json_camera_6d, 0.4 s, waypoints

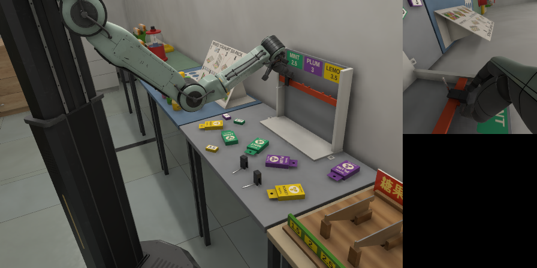R 367 -257 1364, 75 37 55, -38 -44 82, 19, tips 19 30 149, 20 83 150, 8 53 82, -13 49 74. Base. Camera 715, -10 -87 -48
{"arm": {"position": [0.367, -0.257, 1.364], "rotation": [-0.545, 0.818, 0.187, -0.377, -0.438, 0.816], "gripper": 0.019, "thumb": [0.019, 0.030, 0.149], "index": [0.020, 0.083, 0.150], "middle": [0.008, 0.053, 0.082], "ring": [-0.013, 0.049, 0.074]}, "base": [0.000, 0.000, 0.000]}

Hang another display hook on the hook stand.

{"arm": {"position": [0.352, -0.266, 1.351], "rotation": [-0.545, 0.817, 0.187, -0.377, -0.438, 0.816], "gripper": 0.027, "thumb": [0.019, 0.023, 0.149], "index": [0.019, 0.090, 0.150], "middle": [0.008, 0.053, 0.086], "ring": [-0.013, 0.049, 0.079]}, "base": [0.000, 0.000, 0.000]}
